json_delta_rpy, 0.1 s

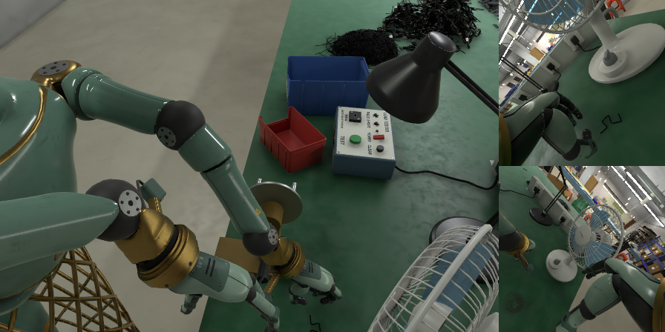R 411 -107 1038, 0 0 -100, 100 0 0, 81, tips 13 -10 103, 18 89 104, 3 90 105. L 522 69 797, 0 0 -100, -98 -19 -1, 12, tips 14 -22 90, 14 -57 91, 5 -36 63. Camera 483 -352 1498, -14 73 -67, 98 18 -1

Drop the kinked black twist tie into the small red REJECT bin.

{"left": {"position": {"x": -0.4, "y": 0.0, "z": -0.1}, "grip": 0.11, "thumb": {"thumb_x": 0.0, "thumb_y": -3.2, "thumb_z": 0.0}, "index": {"index_x": -0.4, "index_y": 3.6, "index_z": -0.2}}}
